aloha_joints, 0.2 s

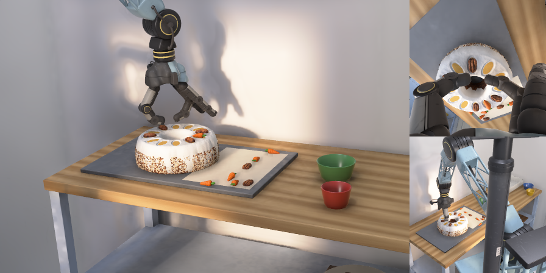R joints -14 47 -14 94 16 40 5, 774 50 109, 0 0 -100, 97 -22 0, 26, tips 0 -26 158, 30 119 162, 0 24 160, -30 123 159. Torso joints 606. Base. Camera -303 -1434 669, 60 74 -32, 76 -64 -6
[-0.237, 0.829, -0.239, 1.648, 0.282, 0.697, 0.079, 0.17, 0.000, -0.026, 0.158, 0.030, 0.119, 0.162, 0.000, 0.024, 0.160, -0.030, 0.123, 0.159, 0.606, 0.000, 0.000, 0.000]

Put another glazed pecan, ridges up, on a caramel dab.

[-0.199, 0.850, -0.292, 1.614, 0.338, 0.726, 0.128, 0.19, 0.000, -0.027, 0.158, 0.030, 0.124, 0.158, 0.000, 0.025, 0.160, -0.030, 0.125, 0.157, 0.606, 0.000, 0.000, 0.000]
